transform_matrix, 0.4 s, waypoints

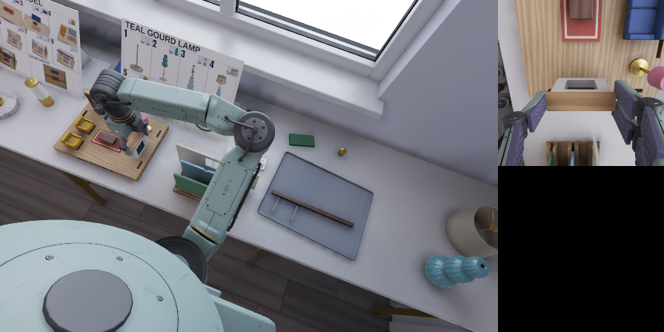R 543 319 106, 0 0 -100, 100 0 0, 74. Base. Camera 211 -86 911, 44 4 -90, 34 -93 12
matrix: -0.005 1.000 0.001 0.543 1.000 0.005 -0.001 0.319 -0.001 0.001 -1.000 0.106; gripper: 0.074
base: 0.000 0.000 0.000

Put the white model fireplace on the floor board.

matrix: -0.005 1.000 0.001 0.544 1.000 0.005 0.000 0.318 0.000 0.001 -1.000 0.103; gripper: 0.065
